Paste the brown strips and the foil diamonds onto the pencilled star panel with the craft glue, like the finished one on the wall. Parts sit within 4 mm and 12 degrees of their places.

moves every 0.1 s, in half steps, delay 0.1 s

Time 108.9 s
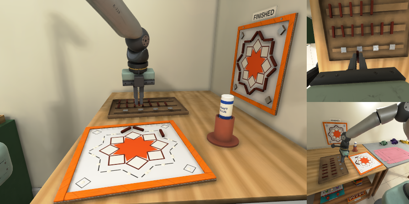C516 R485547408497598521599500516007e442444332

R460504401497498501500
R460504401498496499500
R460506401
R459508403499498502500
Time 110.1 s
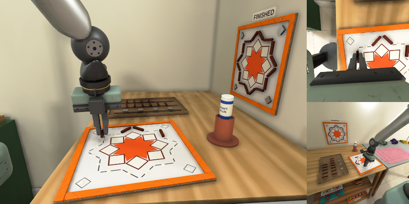C516 R465553360496598520598500519007e423428307

hold
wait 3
R499512502
R499522504
R499522504
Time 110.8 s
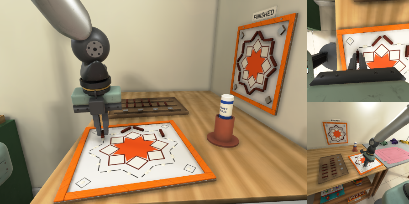C516 R466554360496598520598500519007e424428307

R499512502
R500506500
hold
hold
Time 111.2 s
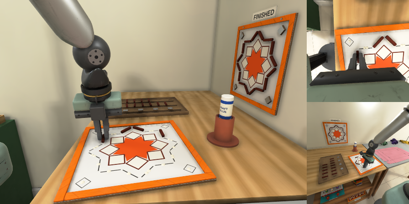C516 R465557361496598520598500520007e427430308

R501502498500500500511
hold
hold
hold
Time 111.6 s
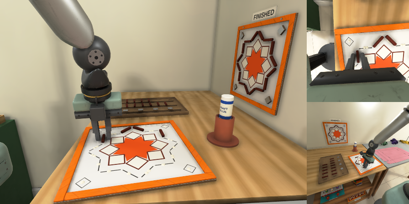C516 R466557361496598520598500520018e427430308

R500492500
R500480500
R507472513500502500506
R521472534498502499500
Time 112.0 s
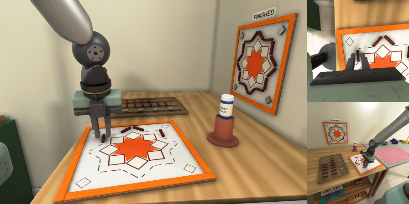C516 R466554361496598520598500519018e425429308

R535476555
R545482571498502499500
R551488577496502499500
R553490579496502499500
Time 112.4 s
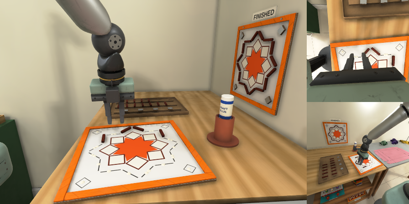C516 R474549374497598519598500518024e428431312

R552492581498502499500
R552494581498502499500
R553496579496502499500
R552496581496502499500
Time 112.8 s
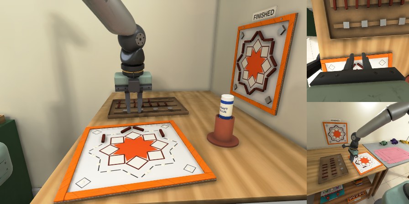C516 R486548392497599516599500516024e438438323

R552498581
R553500579498502499500
R553500579496504499500
R552502581
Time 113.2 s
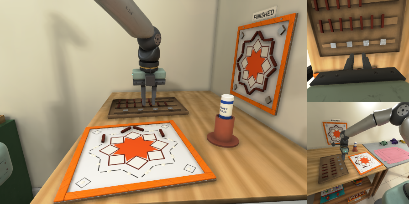C516 R497547410497599513599501515024e447450335

R552506581499502497500
R554508580499502497500
R548510574499502497500
R538514560498502499500
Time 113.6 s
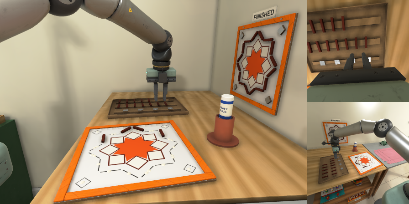C516 R508549427498599511599500513024e453468351

R527514542
R518512522
R510506509501500498500
hold
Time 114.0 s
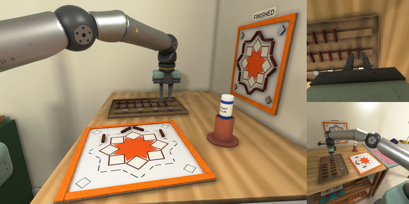C516 R513551435498599510599501513024e455486361

R501500503
hold
hold
hold
hold
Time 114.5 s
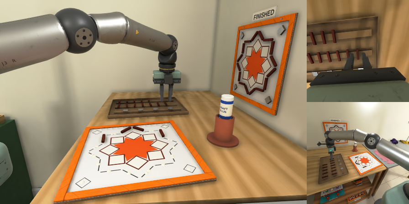C516 R514552435499599510599500513024e454487362

hold
R499512502
R499524502
R499520502
R500508500
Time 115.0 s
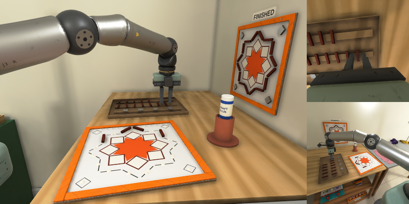C516 R514555436499599510599500513024e455488362

R500502500501500498500
hold
hold
R500500500500500500482
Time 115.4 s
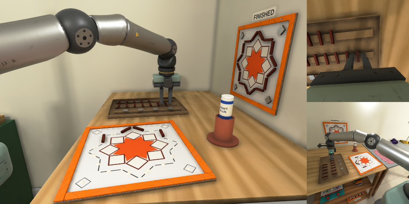C516 R514555436499599510599499513024e455487362

hold
hold
hold
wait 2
R500490500
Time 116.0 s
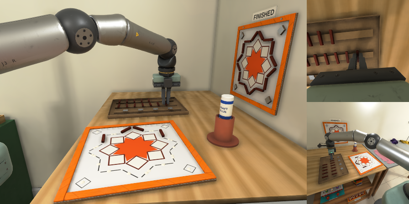C516 R514555436499599510599499513007e455487362

R499478496
R499472470500494500500
R500472441499484502500
R498476413499474502500
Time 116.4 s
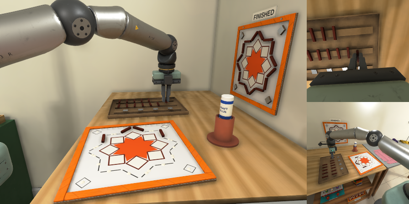C516 R513551431499599510599499516007e455483359

R496486398500468500500
R497488390500466500500
R497492390500466500500
R496498392499464502500
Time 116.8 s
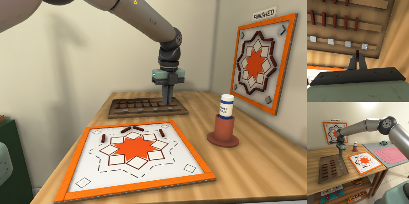C516 R513547409496599510592499539007e456465342

R496500392499464502500
R498504392500464500500
R496504392500464500500
R497508390497464501500
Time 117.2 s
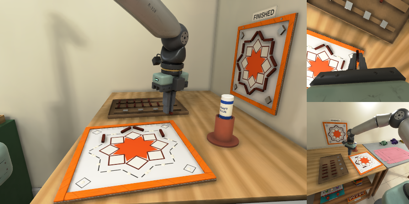C516 R512548385494599509577499563007e456455325

R498512394497464501500
R499516411500470500500
R498518432500478500500
R501516458500488500500
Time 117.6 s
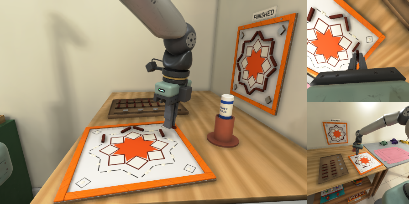C516 R512551363492599507560500580007e454450311

R500512479500494500500
R500508492
hold
hold
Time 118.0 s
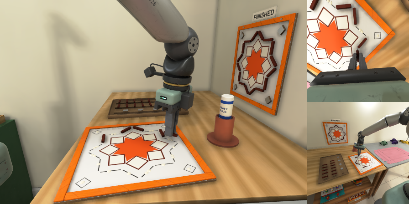C516 R512553359492599506556500583007e455450307

hold
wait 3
R500512500
R498522499
R497522501
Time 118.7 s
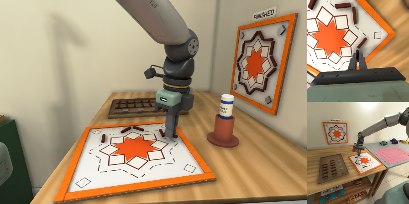C516 R512555359492599506556500583007e455450307

R500512500
R502506501
hold
hold
R500500500
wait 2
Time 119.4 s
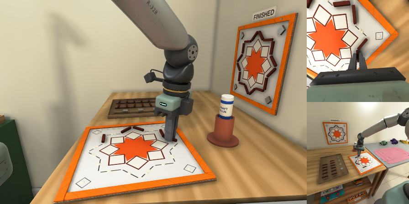C516 R512557359492599506556500583007e456452307

hold
R500500500500500500511
hold
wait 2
R500496500
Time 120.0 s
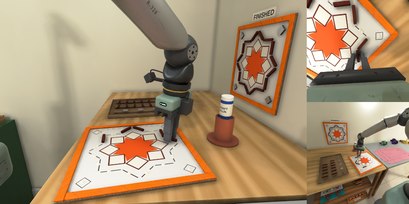C516 R512557359492599506556500583018e456452307

R500484500
R499474510500502500506
R494474534500508500500
R489478562498514499500
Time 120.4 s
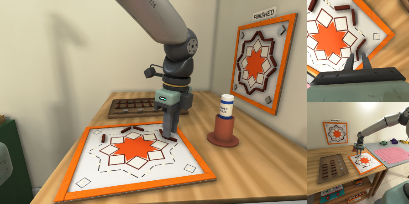C516 R511553361492599506558500582024e455450308

R485480581498522499500
R483484593498526499500
R482490597498528499500
R481492599500528500500
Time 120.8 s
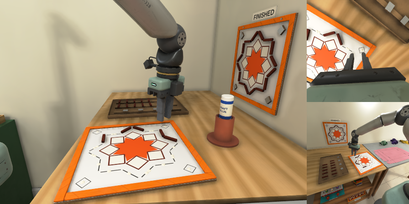C516 R508549380493600506571500571024e454450318

R482494597501528498500
R483496595499528497500
R482496597498528499500
R482498597498528499500
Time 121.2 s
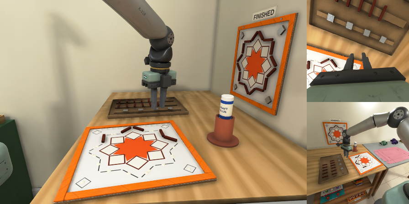C516 R504548401496600506584500554024e452454332

R482500597499528497500
R482500597499528497500
R482502597500530500500
R482506597500530500500
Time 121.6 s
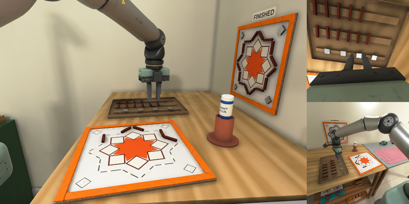C516 R500547423498600506594500534024e450462347

R483508595498528499500
R482510591498526499500
R485514573501520498500
R489516553501514498500
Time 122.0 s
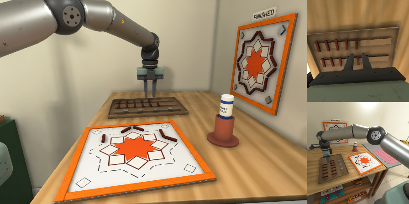C516 R496549443499600505599500514024e447476364

R496514532500508500500
R499512516500504500500
hold
hold
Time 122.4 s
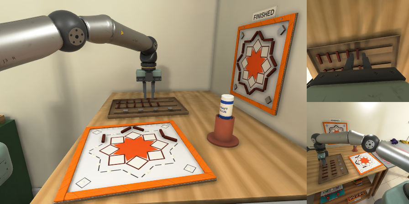C516 R495552449500600505600500508024e445486371

R500500500
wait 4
R500510500
R499520502500502500500
R499518502
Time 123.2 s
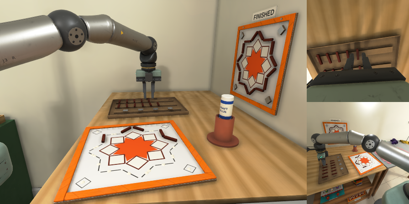C516 R495553449500600505600500508024e445486371

R499508502
hold
R500502500
R500500500500500500482
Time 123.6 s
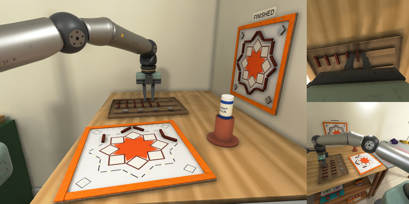C516 R495555450500600505600500507024e445487372

R500500500
hold
hold
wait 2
R500488500
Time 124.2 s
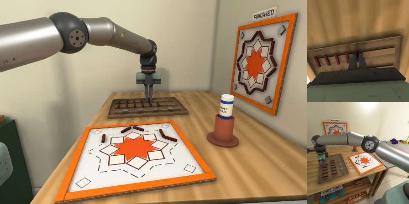C516 R494555450500600505600500507007e445487372

R499478496
R491474474500504500500
R483476447500508500500
R477478421500514500500
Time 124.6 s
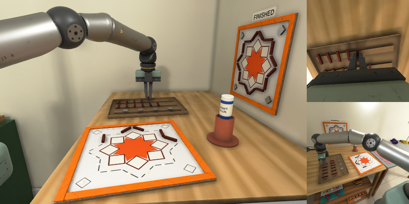C516 R494552448500600505600500506007e445482369

R472486409500516500500
R469490404500518500500
R468494402499518502500
R468496402499518502500
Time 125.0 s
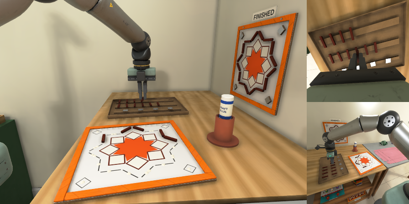C516 R488548429501600506600499494007e442458354

R470496402497520501500
R469498404497520501500
R469500404499518502500
R469500404500518500500
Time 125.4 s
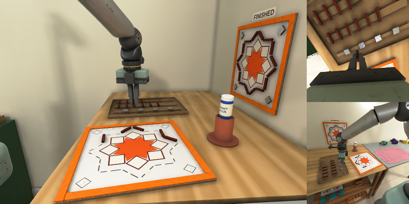C516 R481547407502600505598500479007e435443340

R469502404498518499500
R469504404497520501500
R470504402499520502500
R470504402500518500500
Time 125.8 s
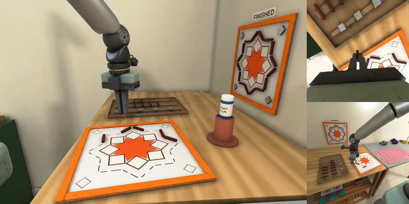C516 R475548386502600505594499465007e426433329

R471506405500518500500
R471510405499518502500
R473512407499518502500
R476512423498516499500
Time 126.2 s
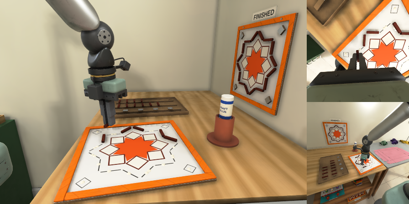C516 R468549364503600505588500452007e418427319

R481514441498512499500
R487514462499506502500
R494512479
R498508493500502500500
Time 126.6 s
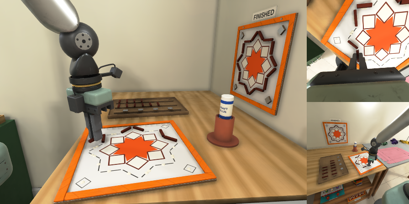C516 R464552351503600504583500444007e413425315

hold
R500500500
hold
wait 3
R502512501
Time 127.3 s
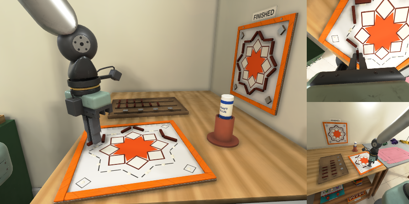C516 R463553350503600504583500443007e414425314

R503522503498498499500
R501520503
R499510502
R501506498
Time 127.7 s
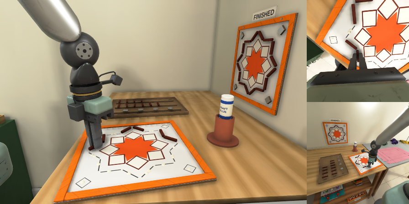C516 R464557350503600504583499444007e417426316

hold
hold
R500500500
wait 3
R500500500500500500511
hold
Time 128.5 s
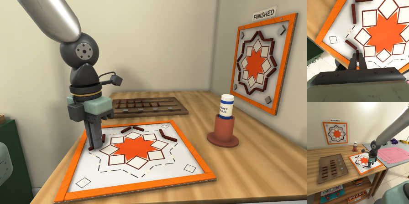C516 R464557350503600504583499444007e417426316

hold
hold
R500496500
R500484500
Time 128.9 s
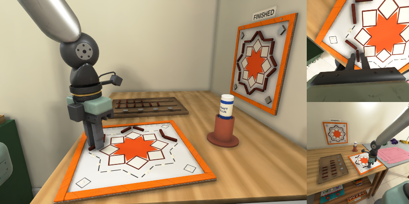C516 R464557350503600504583499444018e417426316

R506476508500498500506
R517474533500494500500
R528476557500490500500
R537480577499484502500
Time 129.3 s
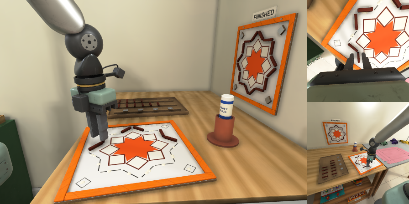C516 R466552355503600504585499447024e415426316

R542486587499480502500
R545490590500478500500
R545492590500478500500
R544494592498478499500
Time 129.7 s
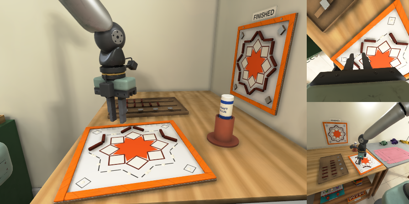C516 R476548374502600504592500460024e424430323

R544496592498476499500
R545496590500476500500
R545498590500478500500
R544498592498478499500
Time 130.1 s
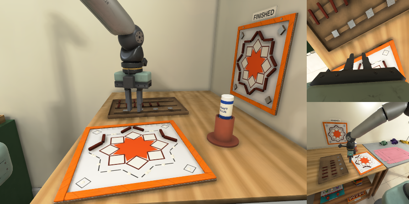C516 R486547394501600502597500477024e434439333

R544500592498478499500
R546504588500478500500
R545506590500476500500
R545508590498476499500
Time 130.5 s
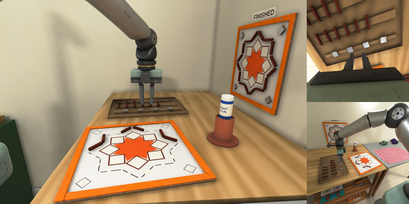C516 R495548414500600501600500495024e444453345

R542510585498480499500
R537512570501484498500
R526514552503488499500
R516512530501494498500
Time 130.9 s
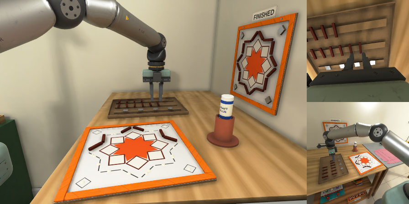C516 R504550431499600500600501509024e450473359

R510510514501498498500
R505504506
hold
R499498502
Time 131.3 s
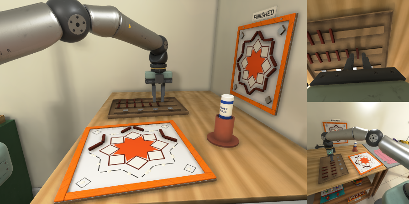C516 R505552434500600500599500511024e450481363

hold
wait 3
R499512502500498500500
R499522502
R499520502
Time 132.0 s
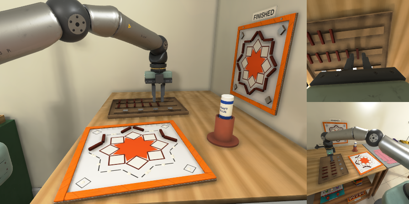C516 R505553434500600500599500512024e450481363

R500510500
hold
hold
R500500500500498500482
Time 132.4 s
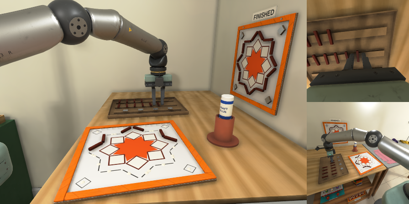C516 R505556434500600500599500512024e451482364

hold
R500500500500500500500
hold
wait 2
R500488500
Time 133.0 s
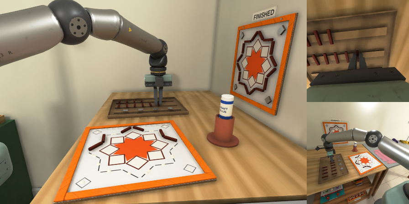C516 R505556434500600500599500513007e451482364

R497476495
R489472476500496500500
R480476452500490500500
R470480428500484500500
